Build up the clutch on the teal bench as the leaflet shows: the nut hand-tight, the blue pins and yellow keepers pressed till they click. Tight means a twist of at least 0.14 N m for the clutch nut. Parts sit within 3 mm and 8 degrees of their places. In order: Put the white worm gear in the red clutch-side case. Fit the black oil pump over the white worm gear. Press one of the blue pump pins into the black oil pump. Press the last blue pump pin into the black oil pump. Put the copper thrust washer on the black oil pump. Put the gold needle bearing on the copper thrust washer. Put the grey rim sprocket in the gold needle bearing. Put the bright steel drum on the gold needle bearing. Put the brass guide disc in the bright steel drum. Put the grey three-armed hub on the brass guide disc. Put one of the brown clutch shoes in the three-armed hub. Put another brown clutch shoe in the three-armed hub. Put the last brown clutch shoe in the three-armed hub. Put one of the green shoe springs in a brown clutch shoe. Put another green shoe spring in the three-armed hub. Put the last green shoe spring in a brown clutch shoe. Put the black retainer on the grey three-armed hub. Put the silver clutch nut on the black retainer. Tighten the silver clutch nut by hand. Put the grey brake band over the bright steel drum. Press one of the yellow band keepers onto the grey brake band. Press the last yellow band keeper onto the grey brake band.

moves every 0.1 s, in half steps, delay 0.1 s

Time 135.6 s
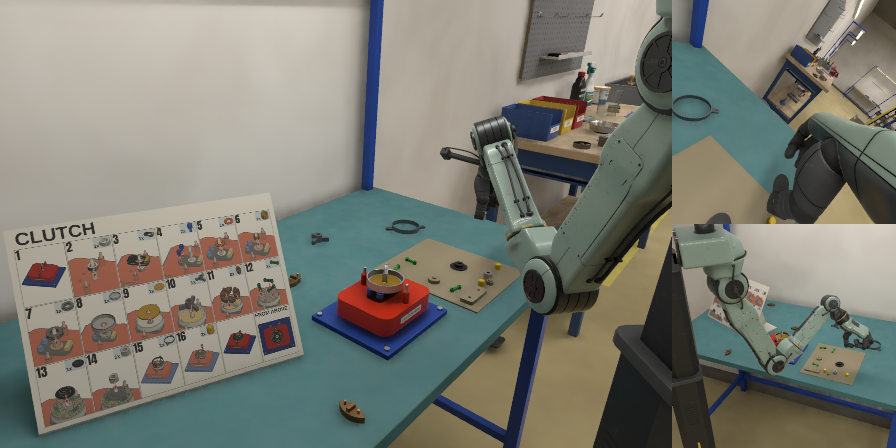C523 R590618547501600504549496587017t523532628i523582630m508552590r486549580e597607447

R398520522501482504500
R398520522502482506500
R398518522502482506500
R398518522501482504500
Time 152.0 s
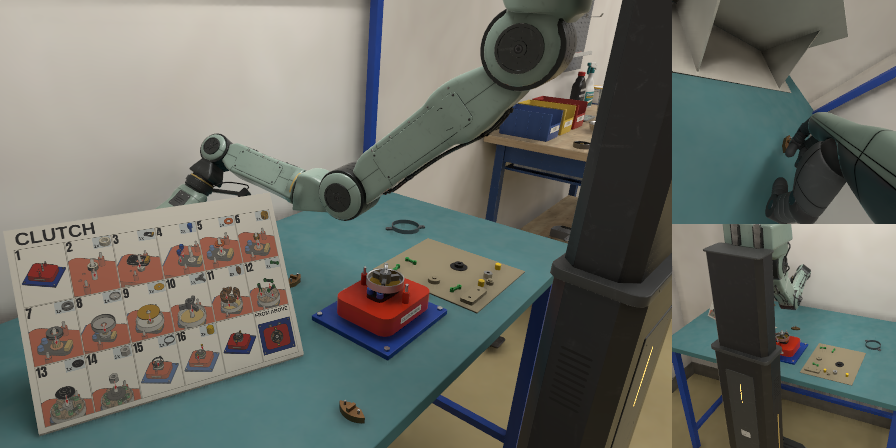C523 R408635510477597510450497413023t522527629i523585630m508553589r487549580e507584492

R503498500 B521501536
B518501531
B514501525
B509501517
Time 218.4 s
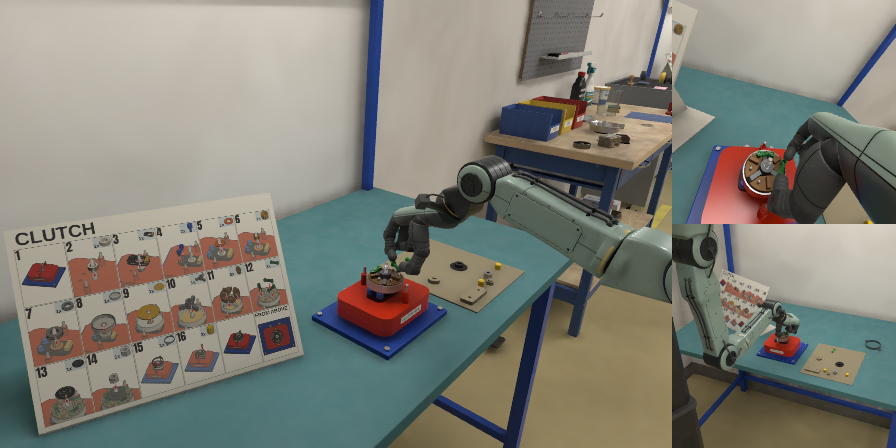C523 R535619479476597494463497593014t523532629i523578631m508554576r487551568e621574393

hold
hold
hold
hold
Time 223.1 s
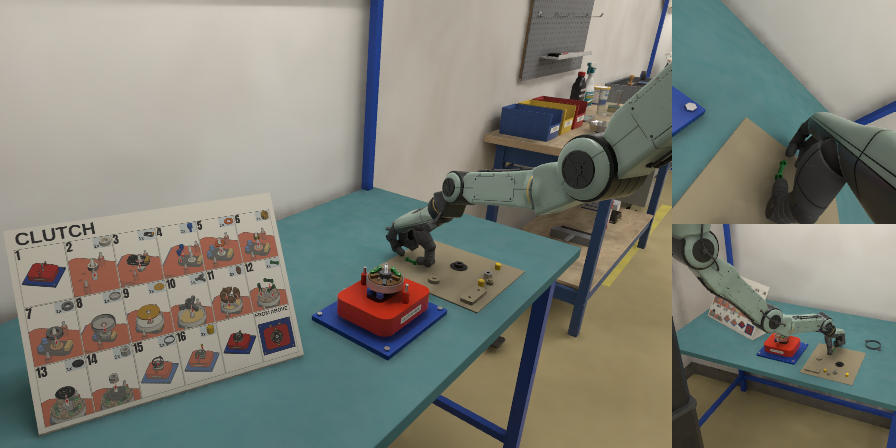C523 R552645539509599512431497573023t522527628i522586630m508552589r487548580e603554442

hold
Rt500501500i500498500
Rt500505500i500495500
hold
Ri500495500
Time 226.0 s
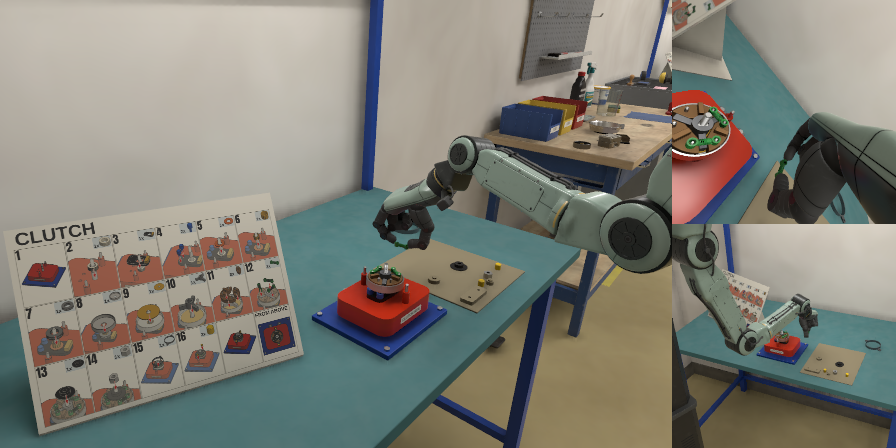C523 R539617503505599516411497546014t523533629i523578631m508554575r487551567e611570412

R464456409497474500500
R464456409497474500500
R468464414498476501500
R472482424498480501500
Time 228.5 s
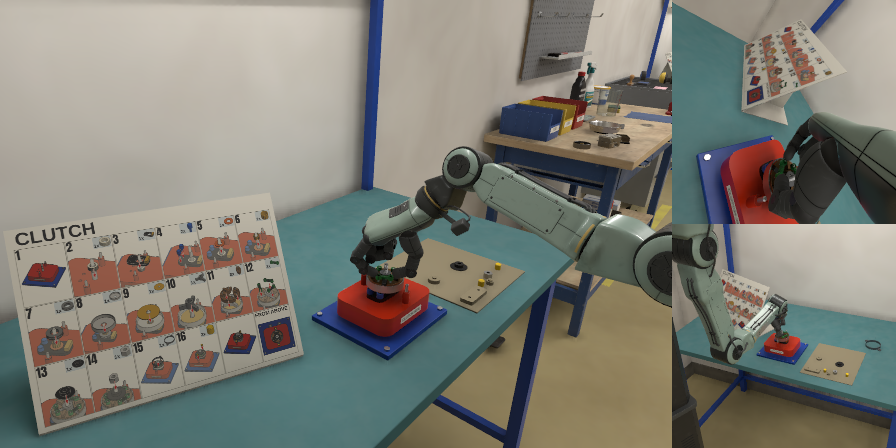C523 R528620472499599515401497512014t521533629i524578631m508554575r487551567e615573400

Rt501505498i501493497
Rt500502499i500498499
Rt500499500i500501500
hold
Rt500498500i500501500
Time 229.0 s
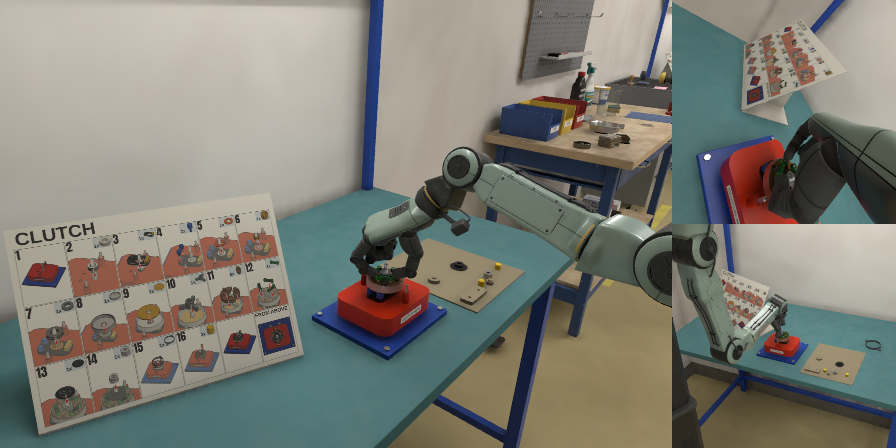C523 R528620472499599515401497512015t522533629i523578631m508554575r487551567e615573400

Rt500498500i499503500m500499505r500499504
Rt500500499i499503499m500499507r500499506
Ri500502499m500500507r500499506
Rm500500507r500499507
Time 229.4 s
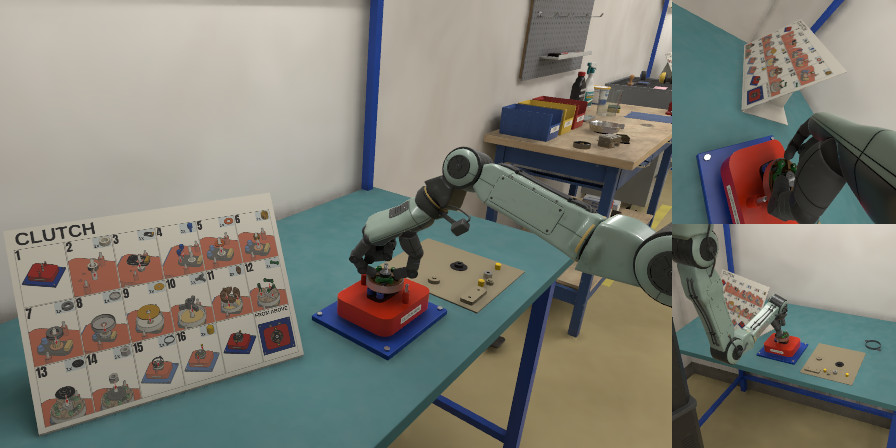C523 R528620472499599515401497512017t522531629i523581631m508553581r487550572e615573400

Rt501500500m500500506r500499506
Rm500499506r500499505
hold
hold
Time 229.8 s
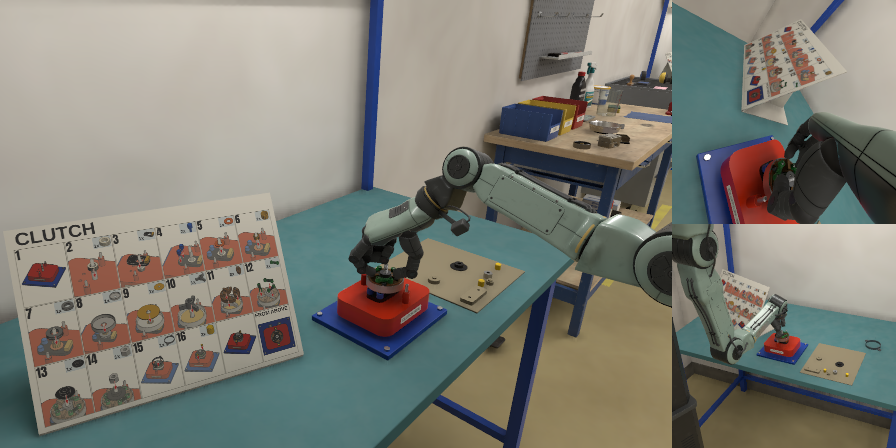C523 R528620472499599515401497512017t522531628i523582630m508553588r487549579e615573400

R500494500
R503482503500502500500
R510460512500506500500
R520442523497510500500
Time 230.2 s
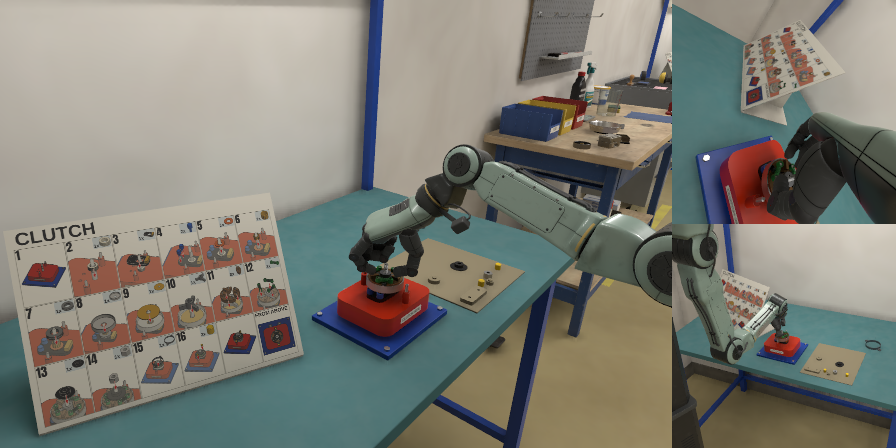C523 R528617472499599515401497514017t522531629i523582630m508552590r487549580e615573401

R530452535496514501500
R538476544494520502500
R548508556493526501500
R556528568493528501500
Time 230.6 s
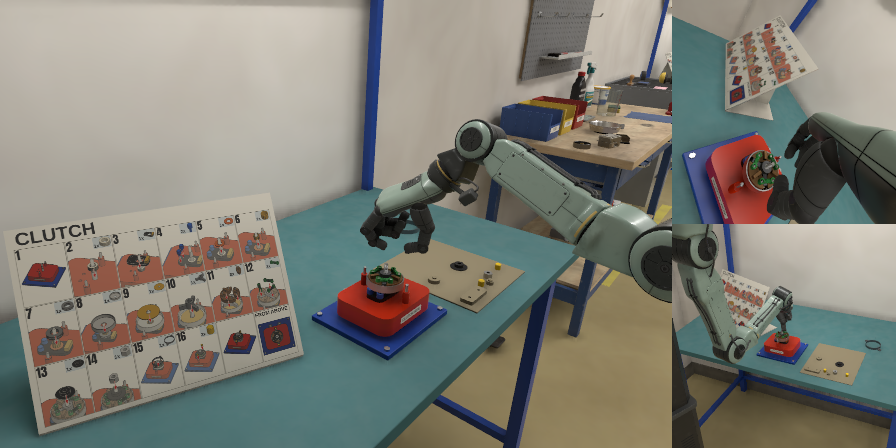C523 R534609479499599512403496524017t522531629i523582630m508552590r487549580e615572403

R561536571491530502500
R563536573493532504500
R561538571494532502500
R561538571494532502500
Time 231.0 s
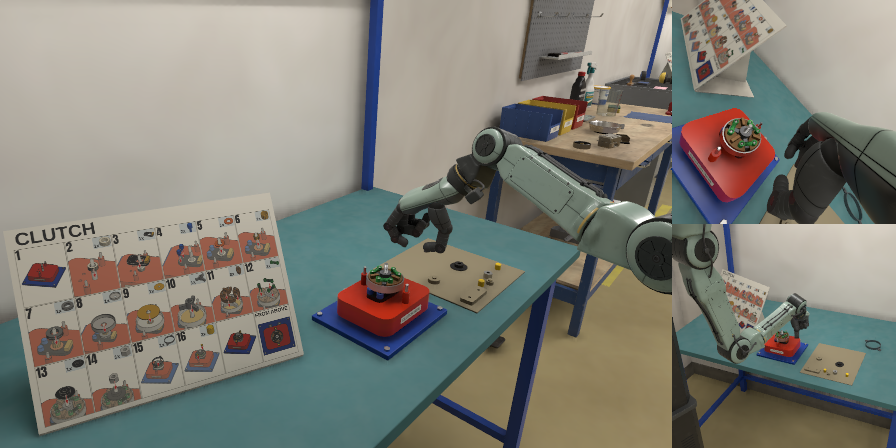C523 R547616495499600506411497546017t522531629i523582630m508552590r487549580e617572407

R563538573495532504500
R563536573497532505500
R561538571495532504500
R563538573495532504500
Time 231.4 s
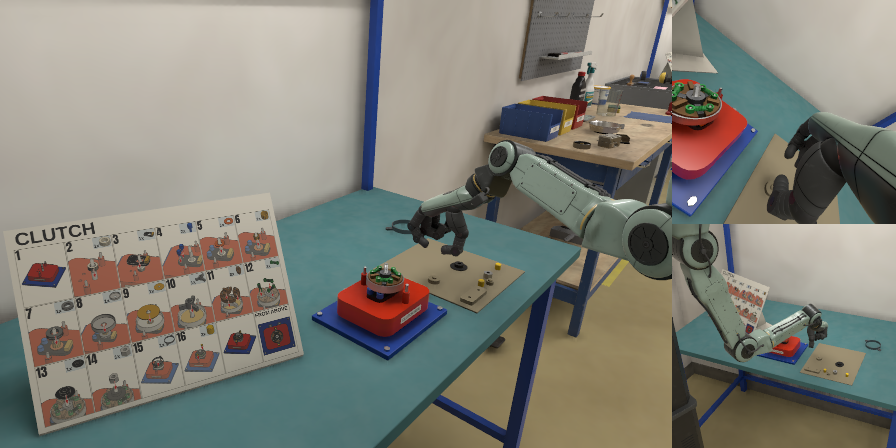C523 R562626513496600500427497569017t522531629i523582630m508552590r487549580e619570416

R561538571498532504500
R560538570500532506500
R552538558498526504500
R541538544500520503500
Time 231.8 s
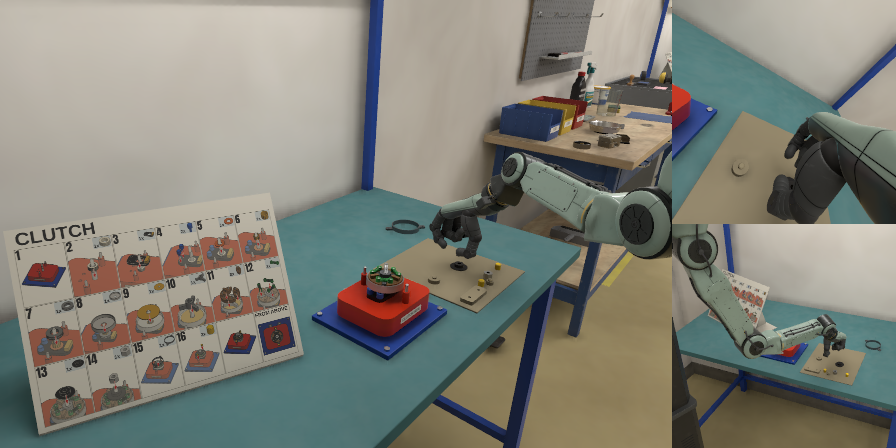C523 R576634529491600497446497584017t522531629i523582630m508552590r487549580e620566425

R523532527501514502500
R512522514501508502500
R504510505
hold
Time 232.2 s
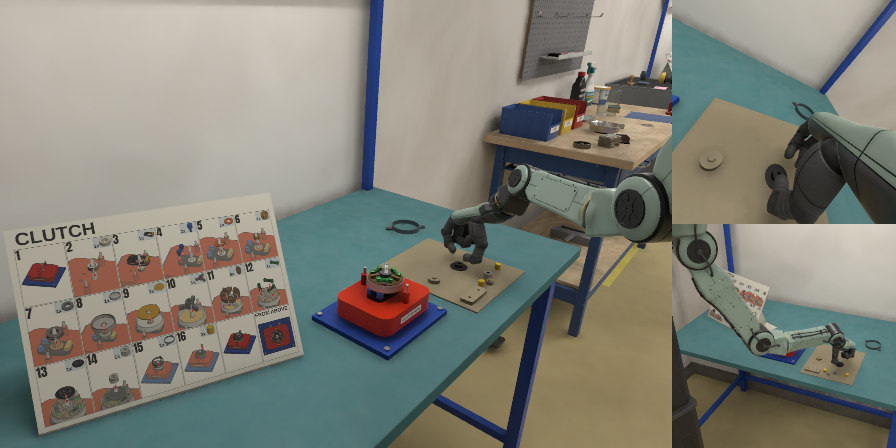C523 R580640534489599497453497588017t522531629i523582630m508552590r487549580e621565429

R500500500
hold
hold
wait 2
R500510500
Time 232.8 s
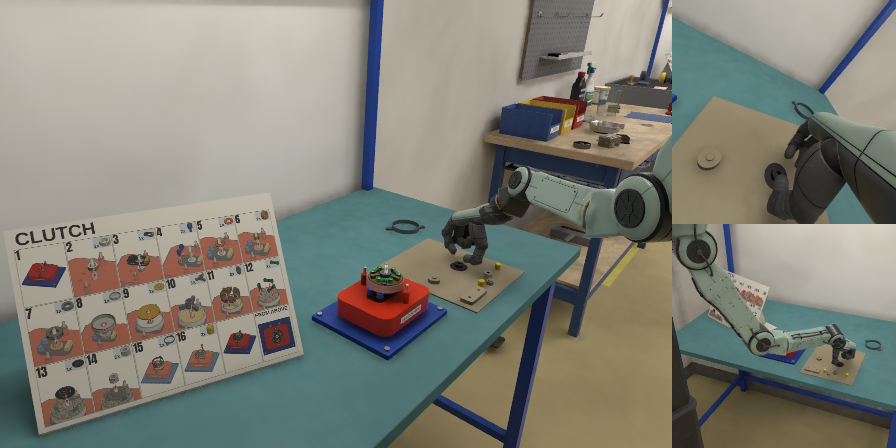C523 R580640534489599498453497588017t522531629i523582630m508552590r487549580e621565429

R503520500499500498500
R503520500
R501514502
R500508500
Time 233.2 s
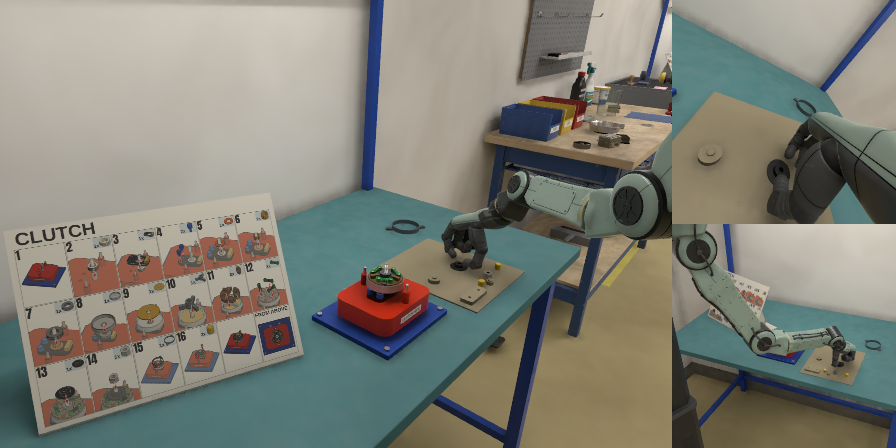C523 R581644534490599497453498588017t522531629i523582630m508552590r487549580e620564430

hold
R499500498
Rt500502500i500498500
Rt500505500i500495500
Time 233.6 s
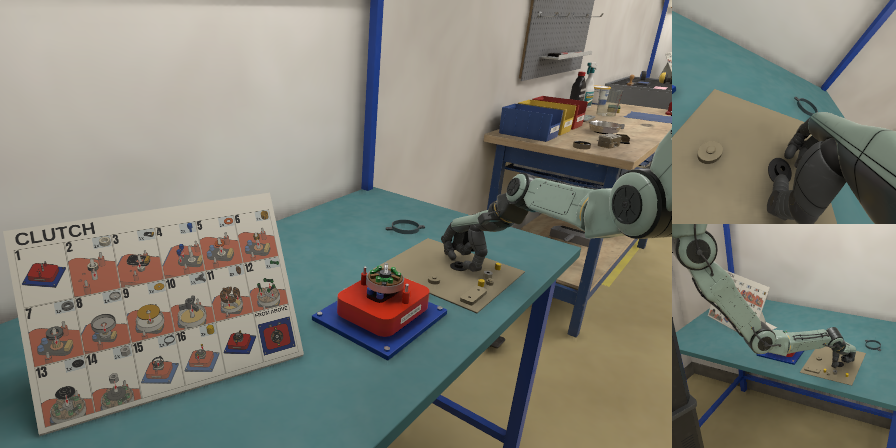C523 R581645534490599497453498588017t522531629i523582630m508552590r487549580e620564430

hold
Ri501495500
Ri501495500
Rt500501500i501495500
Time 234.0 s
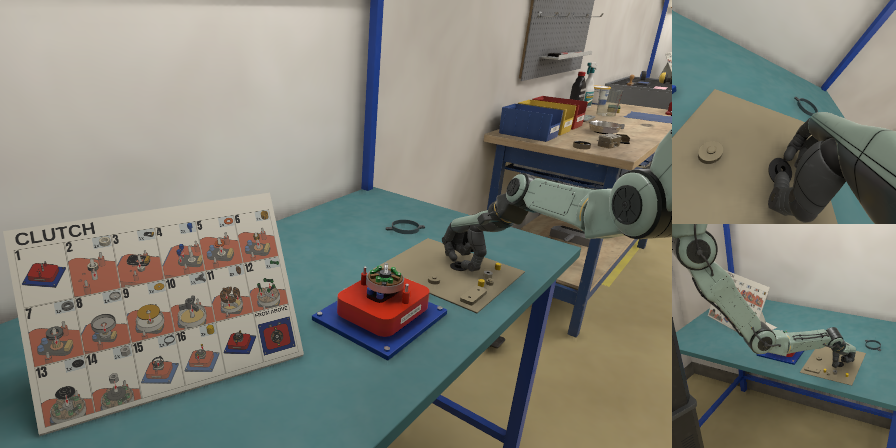C523 R581645534490599498453498588009t523536629i524576631m508552590r487549580e620564430

Rt499502500i500495500
Rt500503500i500495500
Rt500499500i500499500
Rt500502498i500498498m500500499r500500499
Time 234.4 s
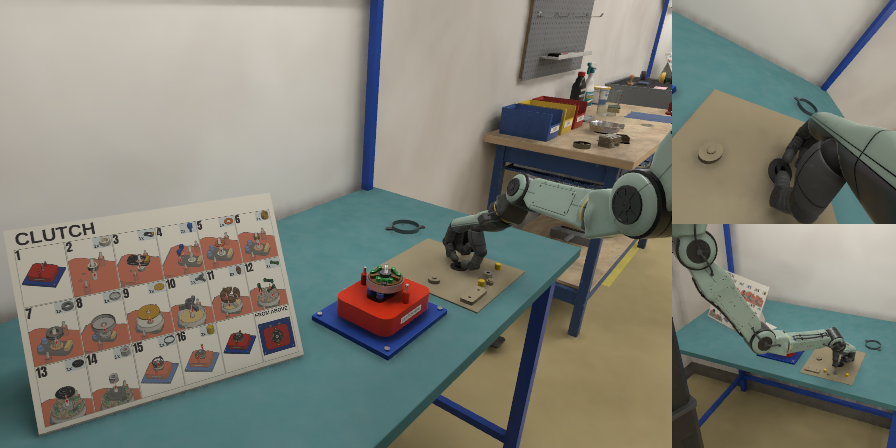C523 R581645534490599498453497588006t522537629i524571631m508552590r487549580e620564430

Rt501505497i501495497m500500496r500500496
Rt501507497i501493497
Ri501493497m500500496r500500496
Rt500508497i501492496m500500496r500500497
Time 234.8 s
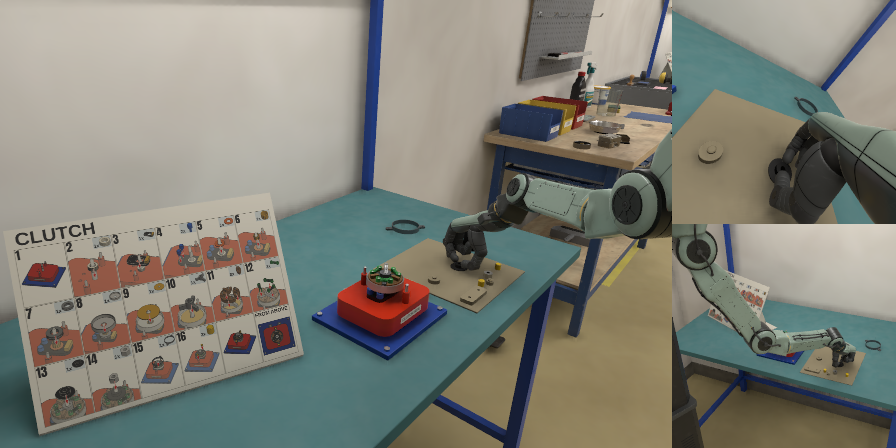C523 R581645534490599498453498588006t523537629i524571631m508553586r487549576e620564430

Rm500500496r500500497
Rm500500496r500500497
Rm500500496r500501497
R500498500
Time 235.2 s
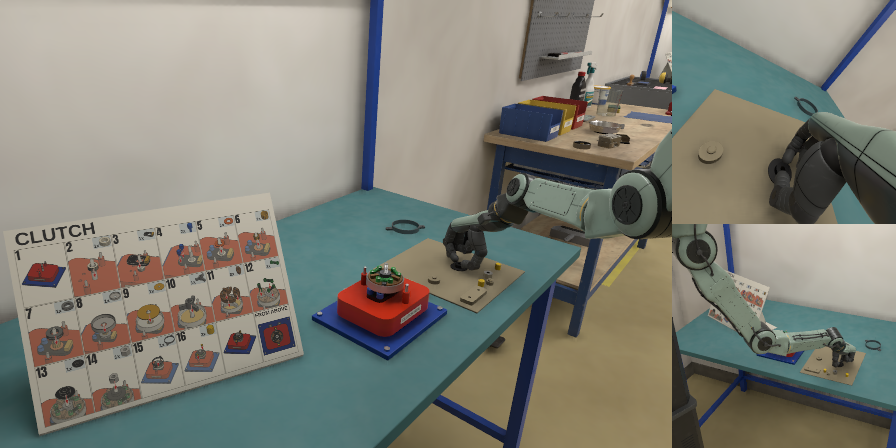C523 R581645534490599498453498588006t523537629i524571631m508553581r487549573e620564430

R500484500m500500497r500501497
R497466497
R487448485m500501498r500501498
R471440469
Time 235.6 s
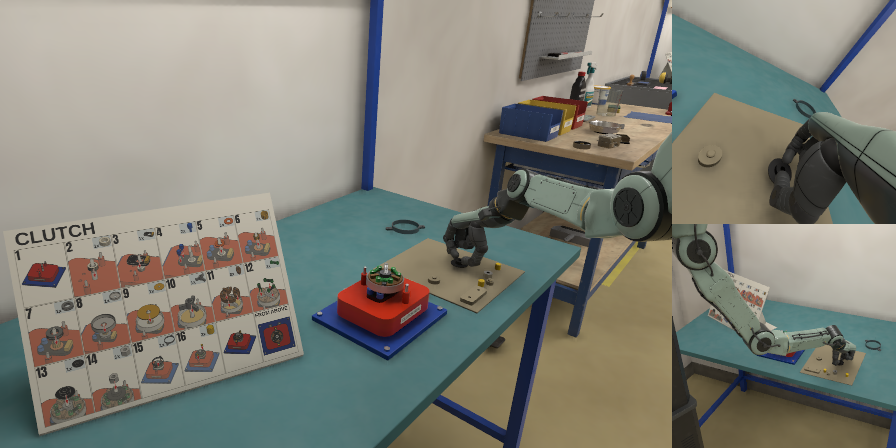C523 R580640533490599498453497588006t522537629i524571631m508553577r487550569e620566427

R451446449500500500500m500501498r499501499
R438452434
R433458428
R432460430
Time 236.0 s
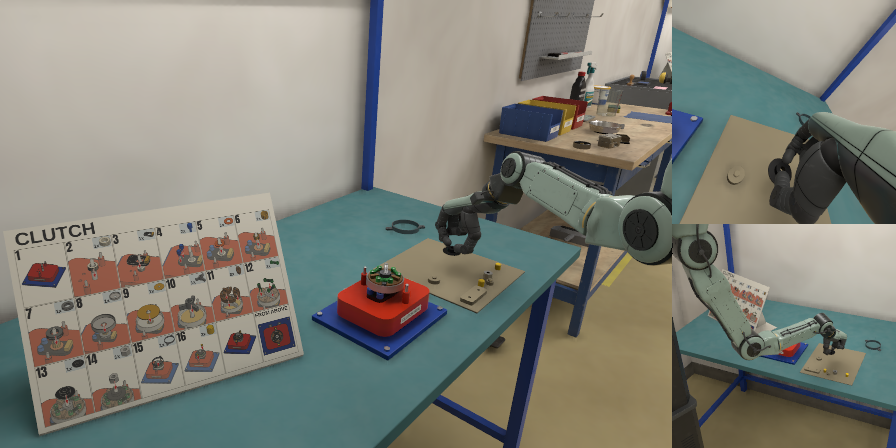C523 R569628521490599499454497589007t522537629i524571631m508554575r486551568e619570414

R432462430
R433462428
R433460428
R433460428
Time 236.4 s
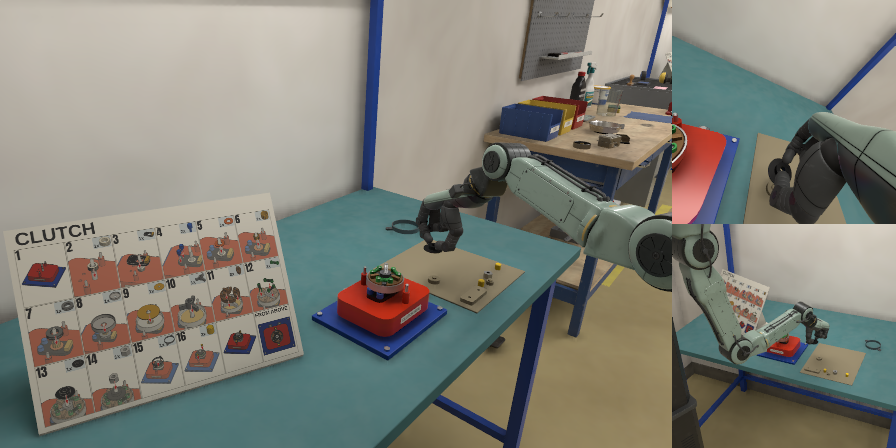C523 R555619505490600499454497589007t522537629i524571631m508554575r486551568e618572405

R432460430
R433462428
R436464431
R440470436
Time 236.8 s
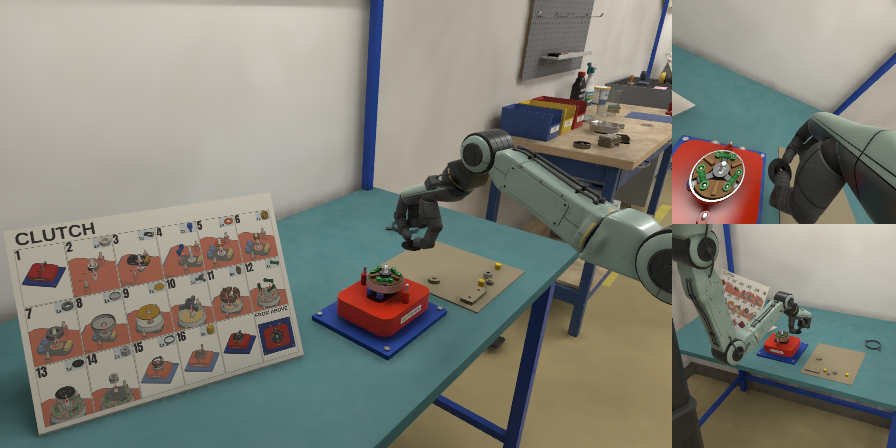C523 R542611491490600499454497589007t522537629i524571631m508554575r486551568e617573401

R447492445
R459516459
R478526477
R492524491
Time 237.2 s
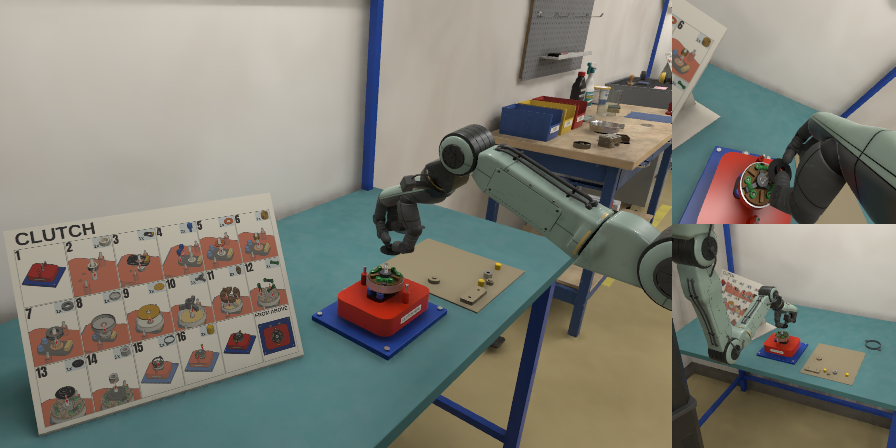C523 R530610478490600498454497589007t522537629i524571631m508554575r486551568e615573398

R497514497
R500504500
hold
hold
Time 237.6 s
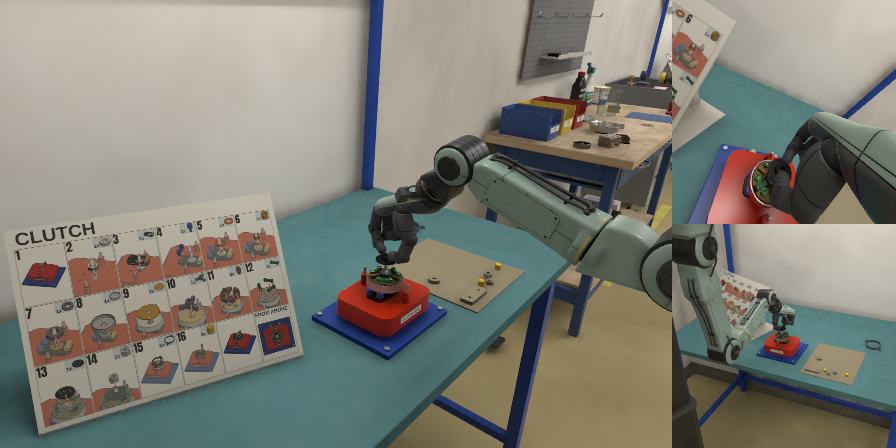C523 R529612478490599498454497588007t522537629i524571631m508554575r486551568e615573397

hold
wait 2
R500506500
R500514500
R500522500
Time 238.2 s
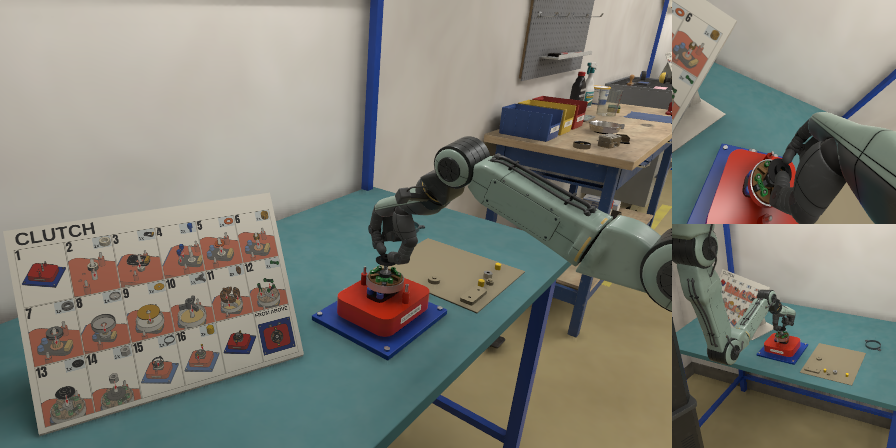C523 R529614478490599498453497588007t522537629i524571631m508554575r486551568e615573397

R500524500
R500522500
R500516500
R500508500
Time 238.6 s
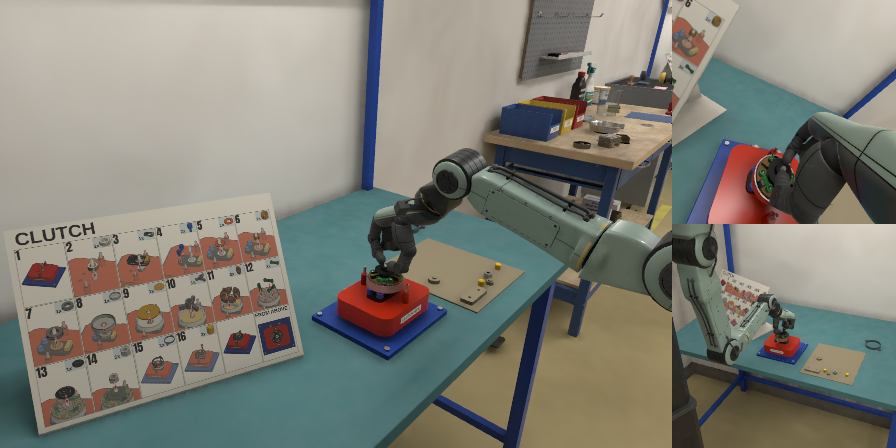C523 R529619478490599498453497588007t522537629i524571631m508554575r486551568e616573397

hold
hold
R500500500t500504498i501496498
Rt500500499i500499500
Rt500499500i500501500
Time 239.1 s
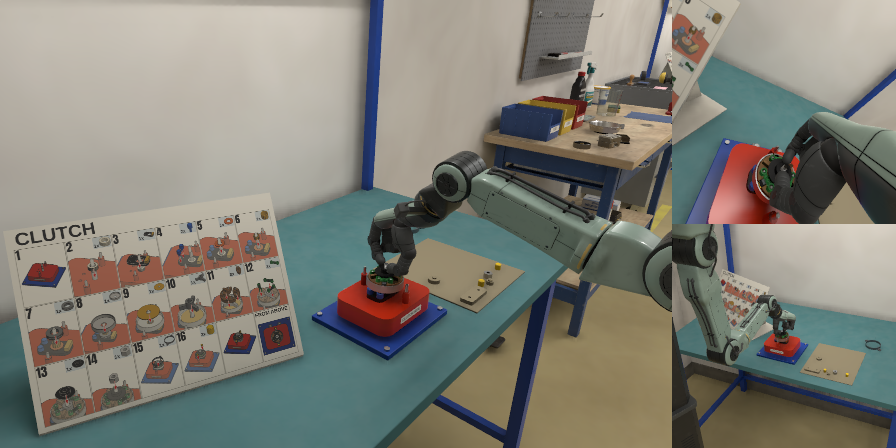C523 R529619478490599498453497588007t522537629i524571631m508554575r486551568e616573397

hold
Rt500498501i500502500
Rt500497500i499506500m500499505r500498504
Rm500498508r501497507
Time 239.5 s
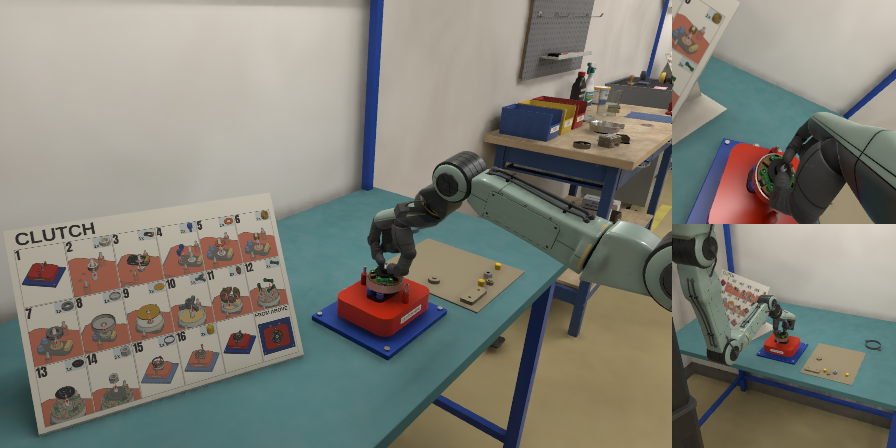C523 R529619478490599498453497588009t522535629i524573631m508554575r486551568e616573397

Rt500499500m500499510r501497508
Rt500501500m500500507r501499507
Rm499500506r500500505
hold
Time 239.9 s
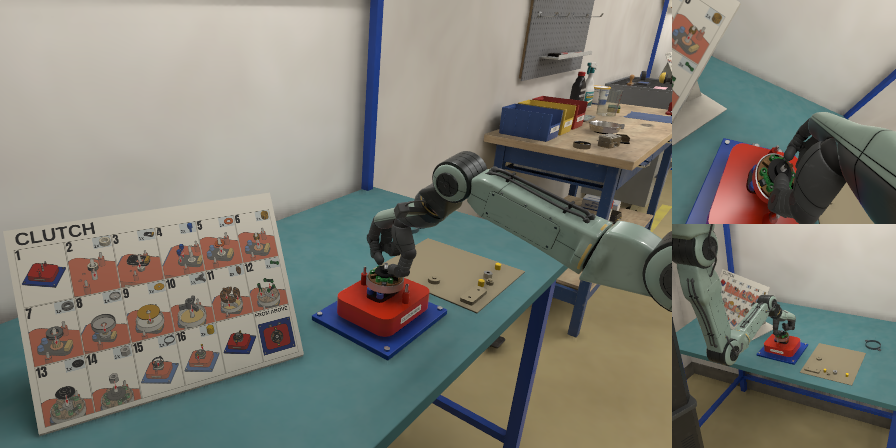C523 R529619478490599498453497588012t522534629i523578631m508552586r487548577e616573397

hold
R500484500r500500501
R504468502500498500500t500499500i500502500
R516464510500494500500m500501501
